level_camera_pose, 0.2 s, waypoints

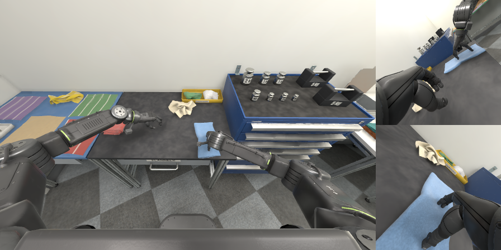R 121 630 391, 0 100 2, 6 -2 100, 78, tips 12 -7 104, 20 84 106, 5 85 106, -8 33 55, -18 33 50. L -171 534 437, 28 95 13, -87 31 -40, 22, tips 13 -22 104, 20 -57 105, 5 -57 105, -8 -34 55, -18 -33 50. Base. Head 0 50. Camera 1447, 0 77 64, 100 0 0
R530657348500600502506498600078t500500500i500500500m500500500r500500500l500500500 L457633359528595513413531460022t500500500i500500500m500500500r500500500l500500500 B500500500 E500500

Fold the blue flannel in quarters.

R530658347500600502514498599081t501495498i500507498m500507499 Lt500501500i500499500m500499500l499500499 E501500
